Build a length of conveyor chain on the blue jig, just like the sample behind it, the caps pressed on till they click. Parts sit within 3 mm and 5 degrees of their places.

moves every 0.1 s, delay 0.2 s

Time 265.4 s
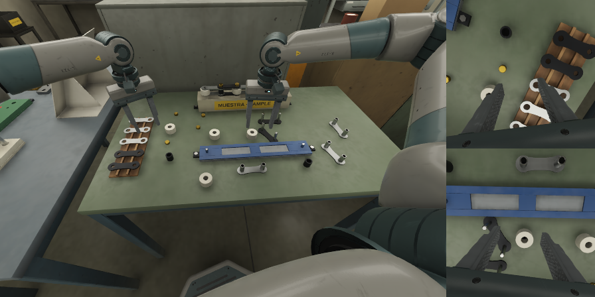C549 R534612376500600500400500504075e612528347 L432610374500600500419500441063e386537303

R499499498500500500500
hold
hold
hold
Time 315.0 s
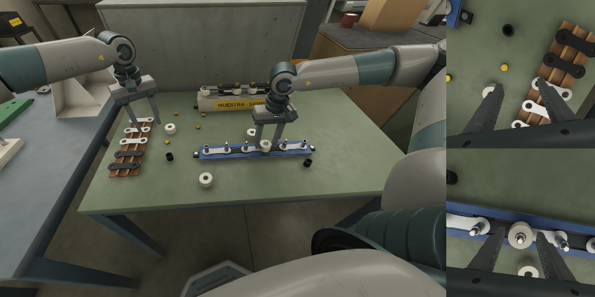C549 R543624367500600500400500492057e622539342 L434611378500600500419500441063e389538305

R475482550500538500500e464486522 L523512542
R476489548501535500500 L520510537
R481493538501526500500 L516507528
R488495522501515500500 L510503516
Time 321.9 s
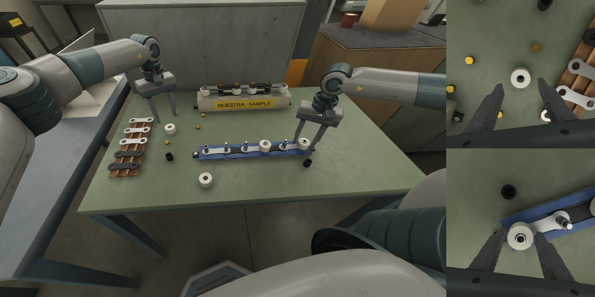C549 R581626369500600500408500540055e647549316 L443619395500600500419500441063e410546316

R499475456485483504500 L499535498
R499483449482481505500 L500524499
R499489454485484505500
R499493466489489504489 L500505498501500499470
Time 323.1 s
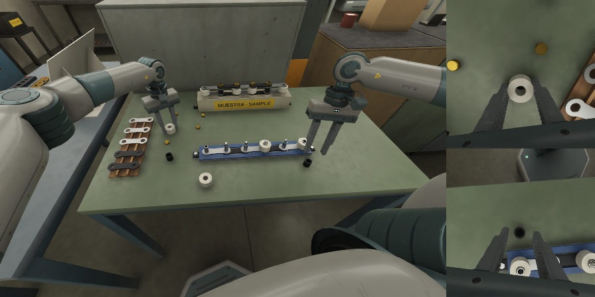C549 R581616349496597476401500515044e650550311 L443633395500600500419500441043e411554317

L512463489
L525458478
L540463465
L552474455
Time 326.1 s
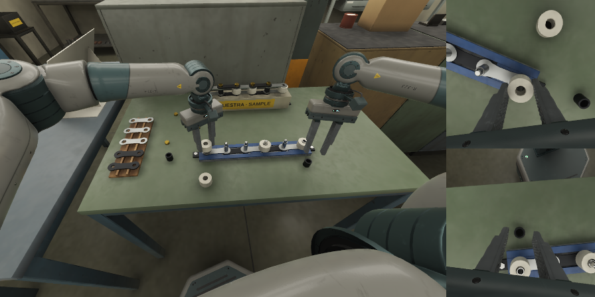C549 R581616349496597476401500515044e650550311 L486624361500600500419500441043e414543317

L499507499
L500506498
L500506498
L500505498
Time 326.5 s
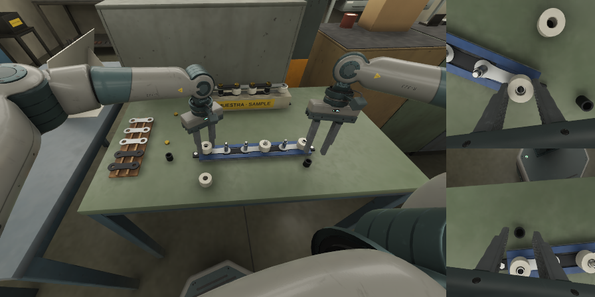C549 R581616349496597476401500515044e650550311 L486626361500600500419500441043e414545317

L499504499
hold
L499500499
hold
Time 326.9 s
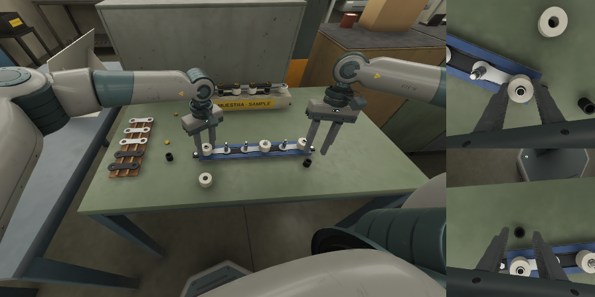C549 R581616349496597476401500515044e650550311 L486628361500600500419500441043e414546317

hold
L499500499500500500512
hold
hold
hold
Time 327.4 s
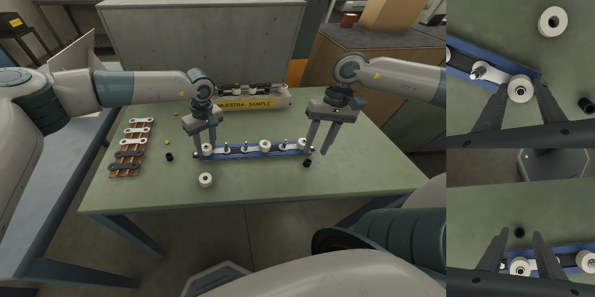C549 R581616349496597476401500515044e650550311 L486628361500600500419500441055e414546317

R500504498 L500495498
R500513498 L500487498
R500525498 L493477498500501500500
R499536499 L481469496500503500500
R499539499 L463469494500508500500
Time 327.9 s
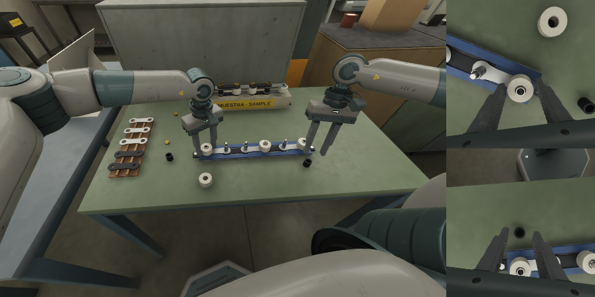C549 R581618349496597476401500515044e650550311 L486626361500600500419500441055e413544317

R499533499 L442477491500513500500
R499522499e497499505 L430487489500515500500e446492475
R499511499 L428494488500516500500
R499504499501500500470 L437497489500513500489
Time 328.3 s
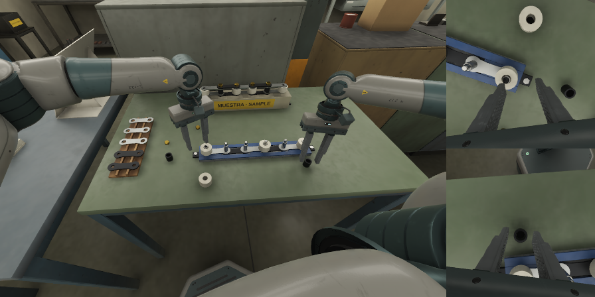C549 R581631349496597475401500516044e649552313 L473617359500600500414500449055e399539311

L451498491499510500500
L467499494
hold
R500495499 L493499498500501501500
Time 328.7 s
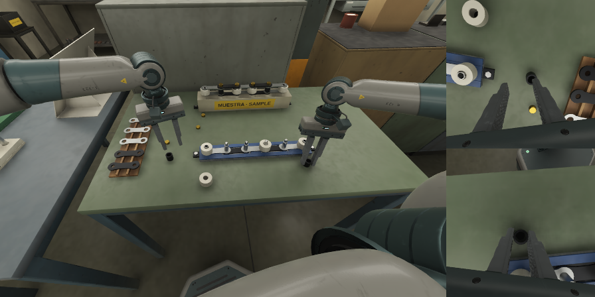C549 R581632349496597476401500515025e649551313 L452616356501600500407501463044e386539303

R500487499
R496472502
R491456506
R479451517
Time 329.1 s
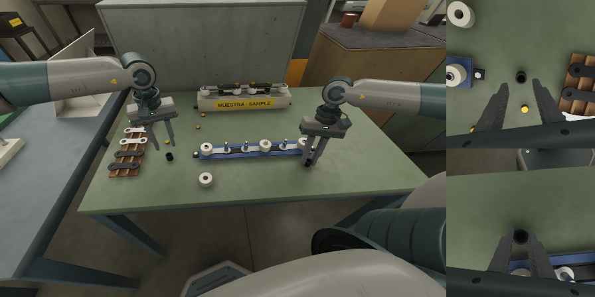C549 R581629349496597476401500516025e649550312 L451616356500600500407500464044e384539303

R465456531
R457469539
R456482539e459473548
R464493530e466481537
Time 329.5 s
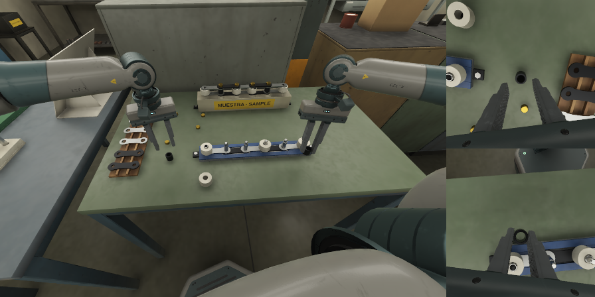C549 R572615358496597476401500515025e642544323 L451616356500600500407500464044e385539303

R476501520501500500500
R487504510
hold
R498501501
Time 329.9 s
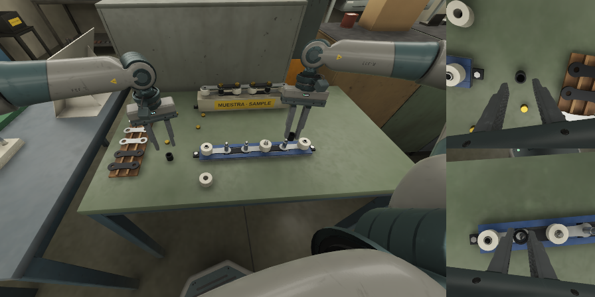C549 R563614365497597475401501515025e633539332 L451616356500600500407500464044e385538302

hold
hold
hold
hold
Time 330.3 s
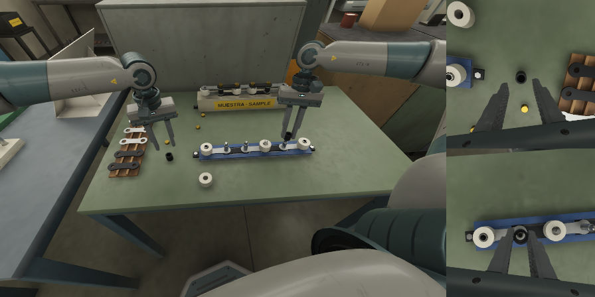C549 R562615366496597476401500515025e633539333 L451616356500600500407500464044e385538303

R499500499
R499502499
R499504499
R500505499
R500506499
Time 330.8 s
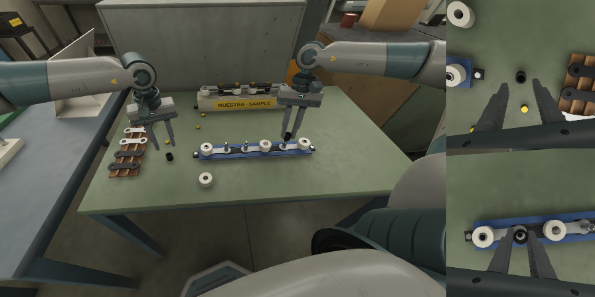C549 R562616367496597476401500515025e633539333 L451616356500600500407500464044e385538303

R500506499
R500506499
R499506499
R499506498
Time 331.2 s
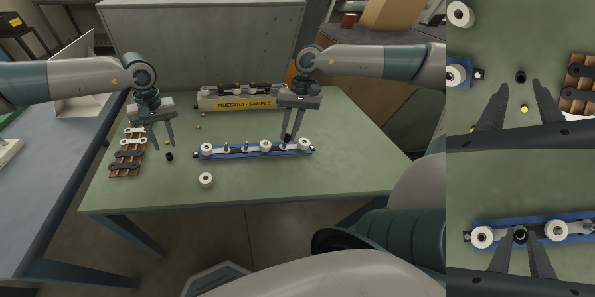C549 R562618367496597476401500515025e633540333 L451616356500600500407500464044e385538303

R499506498
R500506498
R500506499
R500506499
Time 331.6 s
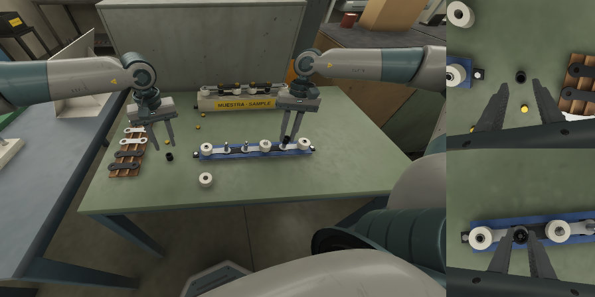C549 R562620367497597476401500515025e632541333 L451616356500600500407500464044e385538303

R499506499
R499506499
R499506499
R500506499
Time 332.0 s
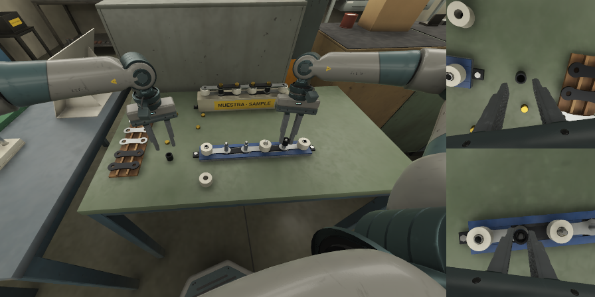C549 R562623367497597476401500515025e632542334 L451616356500600500407500464044e385538303

R500506499
R500507498
R499507498
R499505498
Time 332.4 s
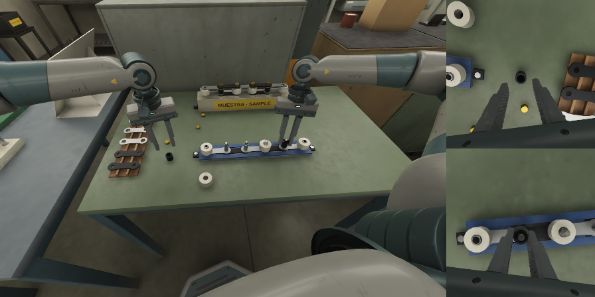C549 R562625367496597476401500515025e632543334 L451616356500600500407500464044e385538303

R499502499
hold
hold
R500500499500500500511
hold
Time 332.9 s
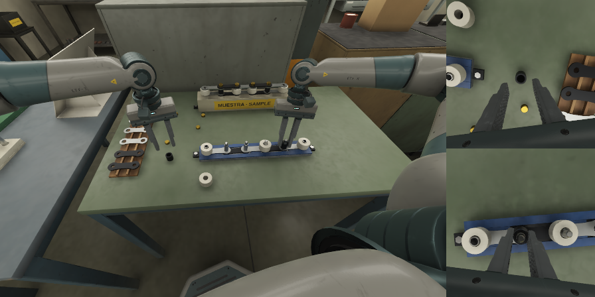C549 R562627367496597476401500515025e632543334 L451616356500600500407500464044e385538303

hold
L499499498
R499496498500500500509 L499501498
R499489499 L499509499
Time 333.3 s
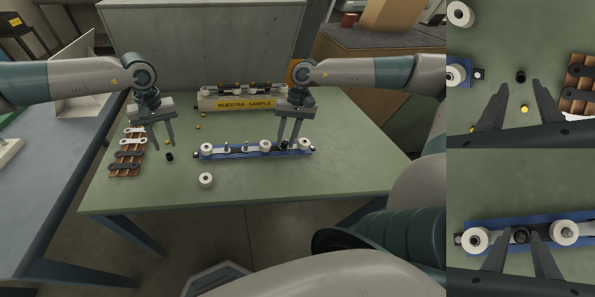C549 R562627367496597476401500515036e632543334 L451616356500600500407500464044e385538302

R499478498501500500509 L499520499
R497461495505500499500e505485493 L499533499
R495446490510500498509 L499540498
R491436484515500497500 L499537498
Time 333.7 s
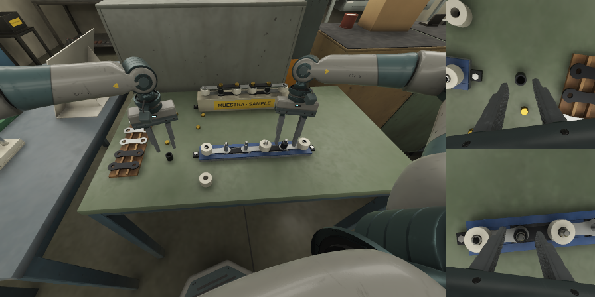C549 R562619366497598479401500515063e633542333 L450624356500600500407500464044e385542303

R490436480518500497500 L499528498
R492446481515500497500 L500516499
R494460485510500498500 L500507499500500500470
R496477491505500499500
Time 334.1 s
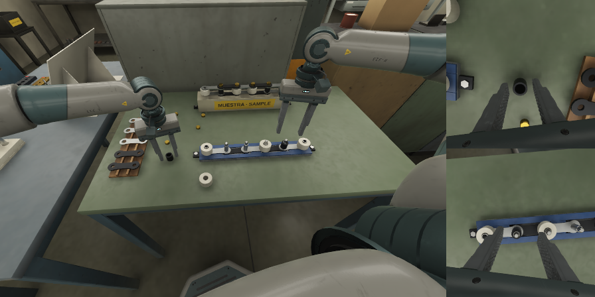C549 R559600361500600497401500515063e637536328 L451633356500600500407500464042e385548304

hold
hold
hold
hold
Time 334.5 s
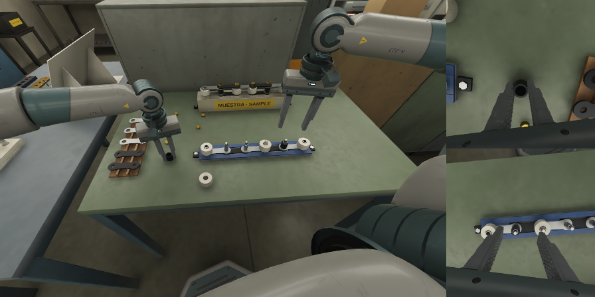C549 R558596359500600500401500515063e637534327 L450633356500600499407500464024e385549304

L499498499
L500490499
L502480499
L512466500
L525458501e518475509
L545460504e535475518
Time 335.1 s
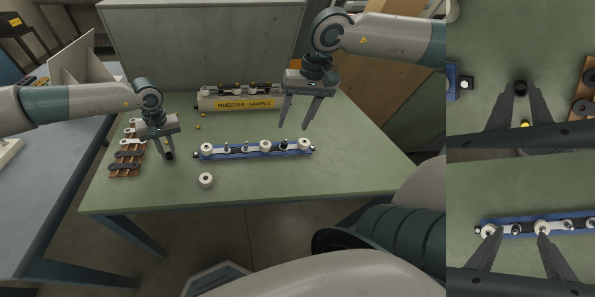C549 R558596359500600500401500515063e637534327 L452628356500600500407500464024e386546304

L563467506
R500499499 L576478508
L581485508
L580490508
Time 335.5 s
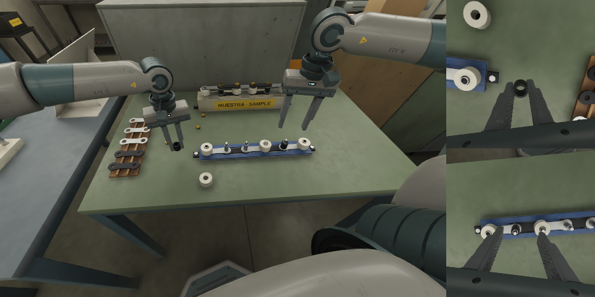C549 R558596359500600500401500515063e637534327 L470617358500600499407499464024e400539311

L576491507501500499500
L566494506
L554498505
L537503503
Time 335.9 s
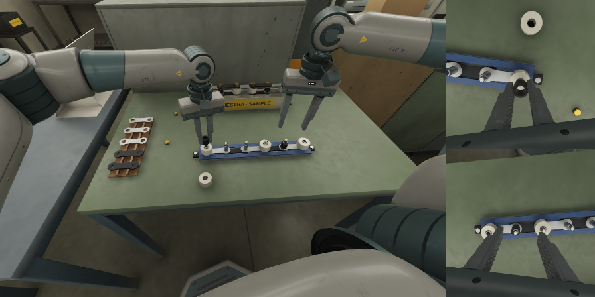C549 R558596359500600500401500515063e636534327 L495614361500600499407499464024e422538319

L522506501
hold
hold
hold
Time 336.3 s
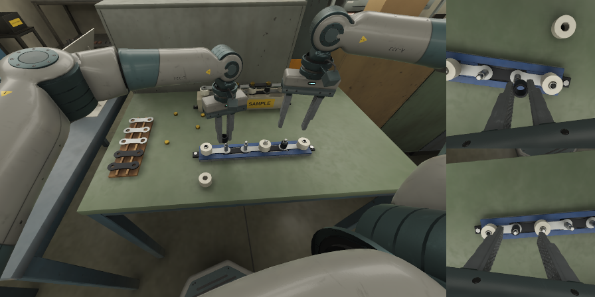C549 R558596359500600500401500515063e636534327 L504615362500600499407500464024e431540320

hold
hold
L501501499
L501502499
L501504499
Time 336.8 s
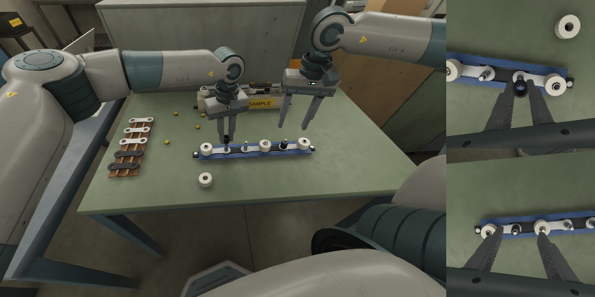C549 R558596359500600500401500515063e636534327 L505616362500600500407500464024e431540321

L500505499
L499506499
L499506499
L499506499
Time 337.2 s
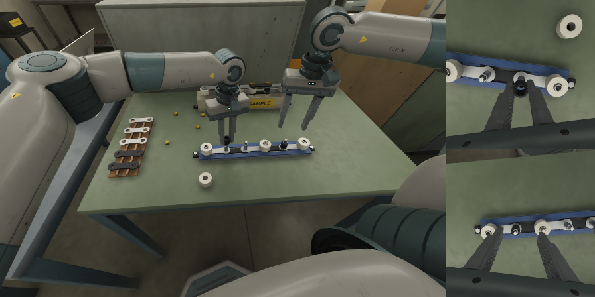C549 R558596359500600500401500515063e636534327 L505617362500600499407500464024e431541321

L499506499
L499507498
L499507498
L499507498
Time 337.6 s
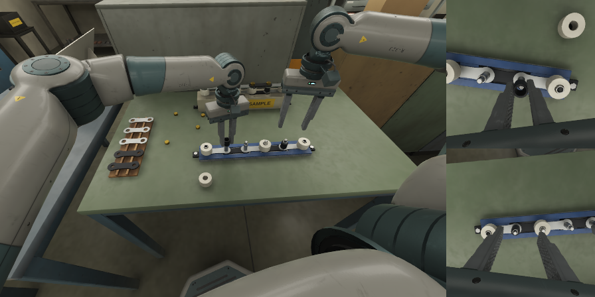C549 R558596359500600500401500515063e636534327 L505620363500600500407500464024e431543321

L500507499
L500506499
L500506499
L500506499
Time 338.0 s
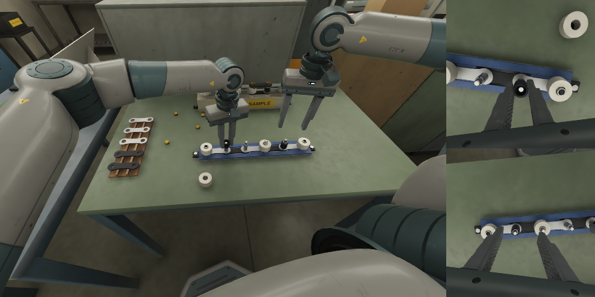C549 R558596359500600500401500515063e636534327 L505623363500600499407500464024e431544321

L500506499
L500506499
L500506499
L500506499
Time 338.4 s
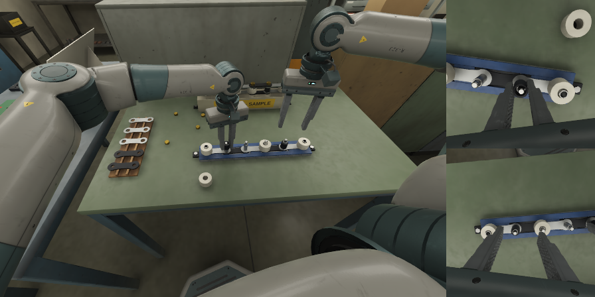C549 R558596359500600500401500515063e636534327 L505625363500600499407500464024e432546321

L500507499
hold
L500503498
hold
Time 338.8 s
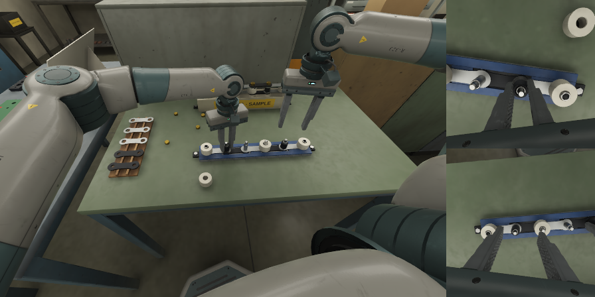C549 R558596359500600500401500515063e636534328 L505628363500600500407500464024e432547321

hold
L500499499
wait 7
L500499499500500500511
hold
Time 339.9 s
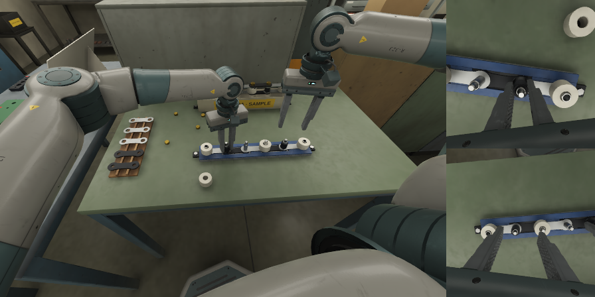C549 R558596359500600500401500515063e636534328 L505628363500600499407500464024e432547321

hold
L499494498
L498486498
L493473501501498500500
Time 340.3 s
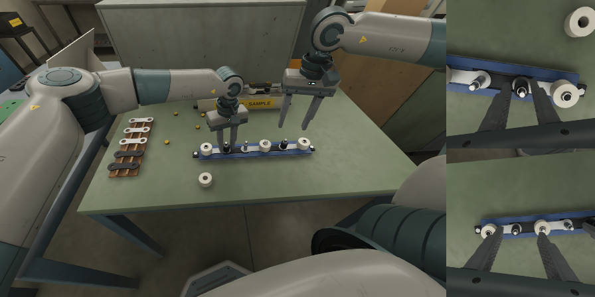C549 R558596359500600500401500515063e636534327 L505627363500600499407500464035e432547321

L485461506501494500500
R495500497 L468460514502488500500
R489501494 L448469523502483500500
R477505490 L432481530502477499500
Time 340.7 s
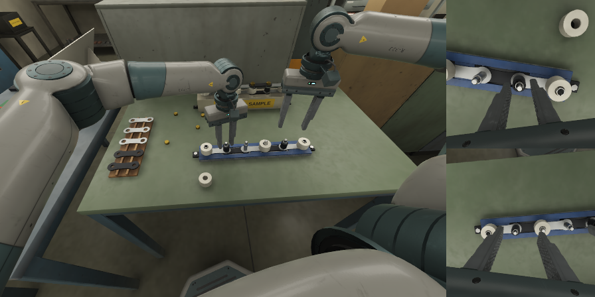C549 R558596359500600500401500515063e636534328 L503619364500600500408500460035e428541320

R464509485 L423491534502473499500
R451513480 L421496535503470499500
R441516475e455482536 L421498536503468499500
R434518472 L421498536504467499500
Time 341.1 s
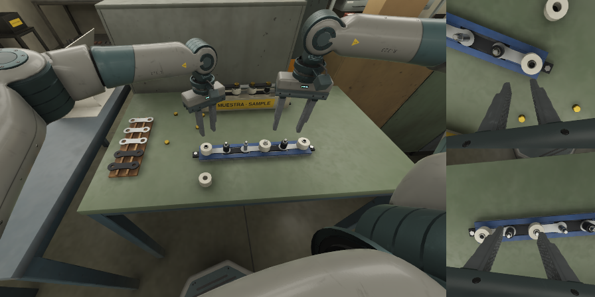C549 R550598356501600500401501515063e629531334 L481613374500600502422502438035e414539317

R431519471 L420498536504466499500
R430519470 L420499535504466499500
R429520470e424491539 L420499535504466498500
R429520470e419493535 L421499535504468498500
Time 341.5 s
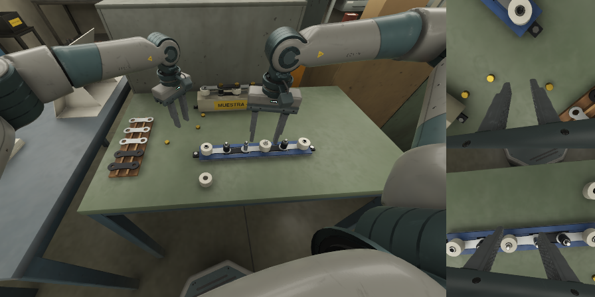C549 R526605346501600500401501515063e609525348 L452612388500600507455506411035e403540313

R429520469e416496530 L421499535504469498500
R432519470e417500524 L424500534503473498500
R437517473 L428502532503477499500
R447514478 L440505526503482499500
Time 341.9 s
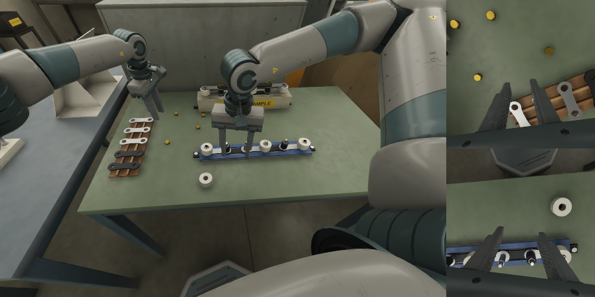C549 R504612337501600500401501515063e582523358 L426613400500600510490510401035e400542312

R460510483 L457510519502488500500
R474506488 L474510511502493500500
R487503493
hold
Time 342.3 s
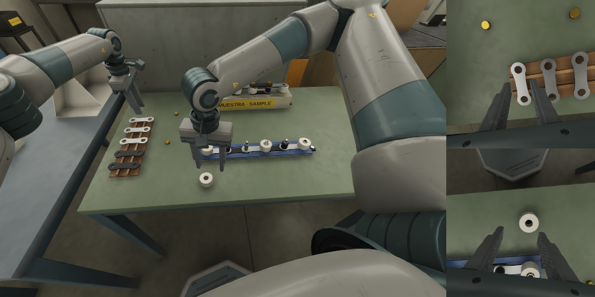C549 R490616331501600500401501515063e564524361 L410615407500599511506511401035e405546314

hold
hold
hold
hold
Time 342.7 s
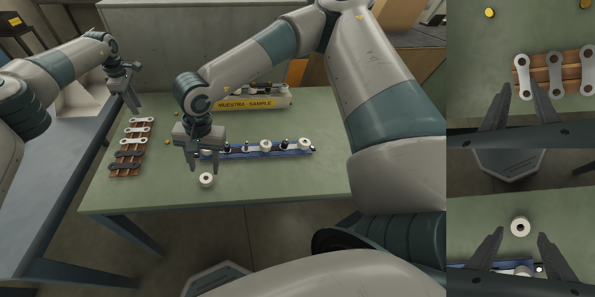C549 R488616330500600500401500515063e562524361 L408616408500599512508512401035e405547314

hold
L502499498
R500499499
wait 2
R500501499
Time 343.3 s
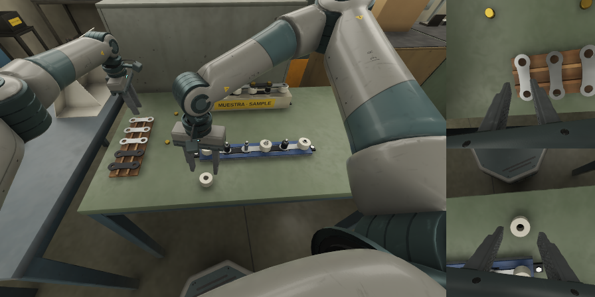C549 R488616330500600500401500515063e562525361 L409616408500599512507512401035e405547314

R500508499
R500519499
R501531499e494521505
R501539500e493526506
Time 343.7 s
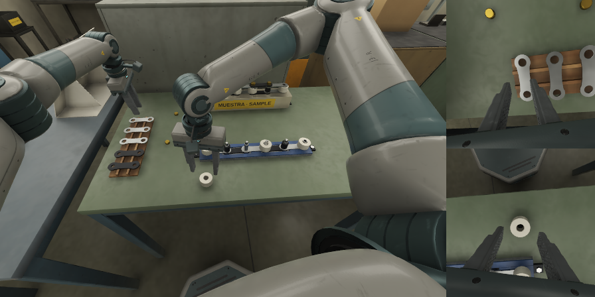C549 R488619330500600500401500515063e562526362 L409616408500599512507512401035e405547314

R500537499e494525506
R500529499
R500517499
R501508499501500501470
